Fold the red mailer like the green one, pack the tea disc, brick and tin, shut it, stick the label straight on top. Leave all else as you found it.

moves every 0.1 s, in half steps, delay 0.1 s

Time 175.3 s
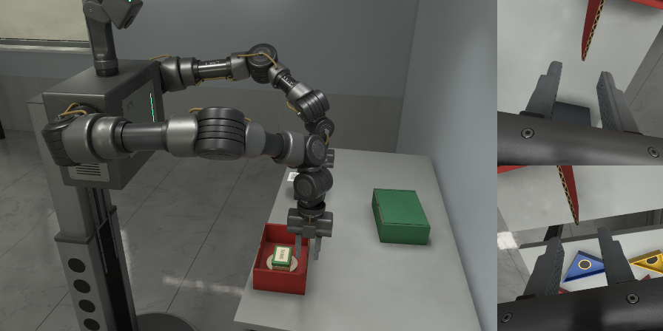C527 R532683474497600497598502480035e480588457 L551683567499600504402498520036e509588602

hold
R500500500
R502504508 L498504492
R504512525 L495512478
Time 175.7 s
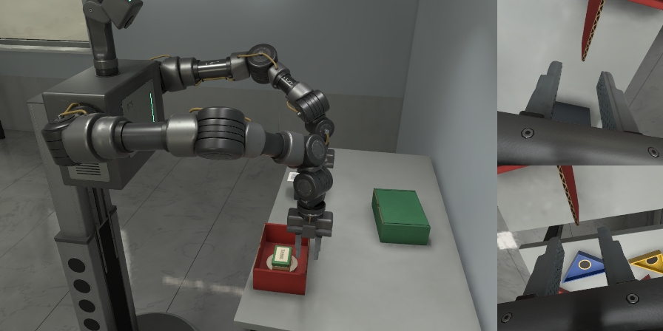C527 R532683474497600497598502480035e480588457 L551684567499600504402498520036e509588602

R507520539 L492520464
R509524543501498502500 L493522458
R508518532501498502465 L494518467499500503463
R503510519 L497510481
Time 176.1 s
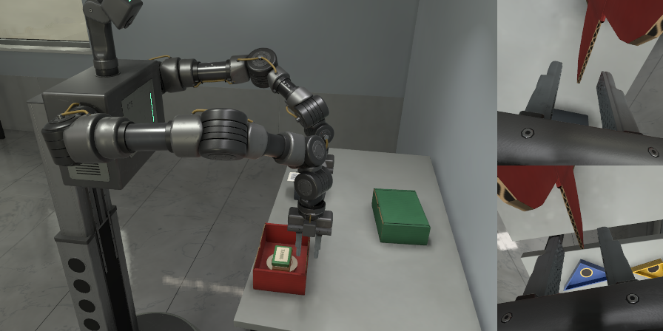C527 R533687480497600497598502481035e482591462 L550687561499600504402498520036e509591597

hold
hold
hold
hold
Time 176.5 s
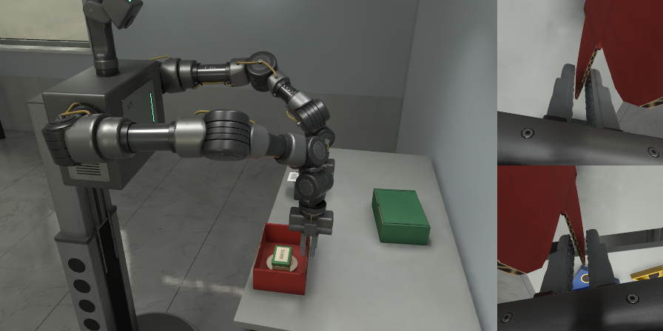C527 R534688482497600497598503481007e483592464 L549688559497600504402497520005e509593595

hold
hold
R494500501499514498500 L494500501501486497500
R482500505499540498500 L481500503501460497500
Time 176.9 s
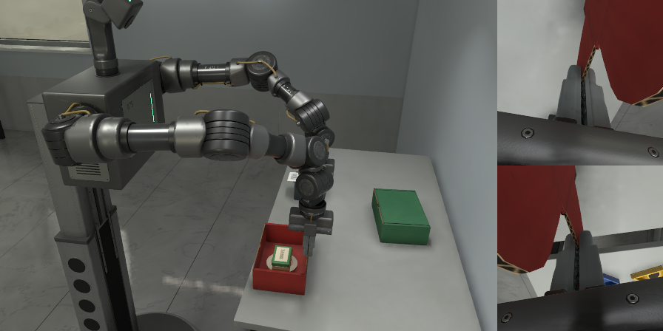C527 R534688482497600497598503481002e483592464 L549688559498600504402497519002e509593595

R473500508498562496500 L471500502501438497500
R468500513498572496500 L468500499501430497500
R470500516499572498500 L468500495501428497500
R474500519501572497500 L467500493499428498500
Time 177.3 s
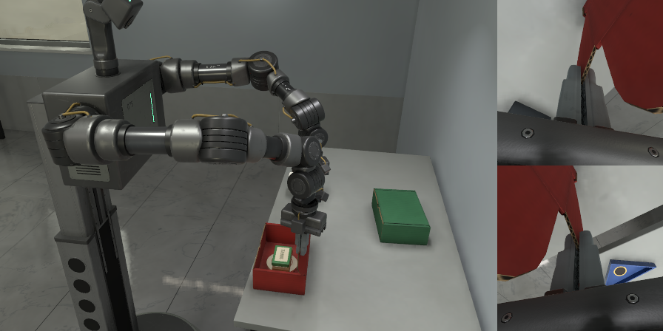C527 R528688484498600497580500440002e481593458 L543688558499600503403500475002e510594601

R476500522501574497500 L469500489498428496500
R479500525501574497500 L470500487498428496500e501502511
R480502527501572497500e498500496 L473502483498428496500e501500502
R484502529501572497500e501498502 L475502479496428497500e500502500
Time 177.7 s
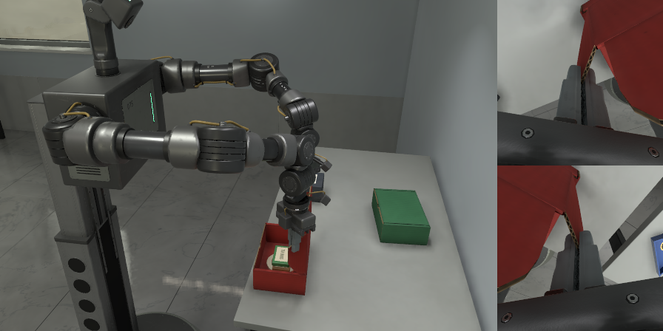C527 R525688488499600498548498412002e481596455 L538688557500600502422502437002e510595604

R487502530503572496500e501504502 L477502478496428497500e500498500
R489502531502572495500e501506502 L481502476495428496500e500502496
R489504531503570489500e499500498 L478504476494430492500
R487508530502566483500 L476508477490434485500
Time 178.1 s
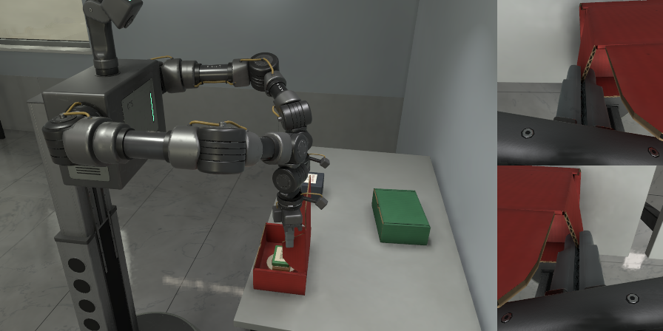C527 R522689494503600498496499400002e481596455 L534689552504600500465501406002e510596604

R478516526500550470500 L469516485488452474500
R465526519497528456500 L461528496487474459500
R458536511492506447500 L455536506489494449500
R455542506489496445500 L456542510490504444500
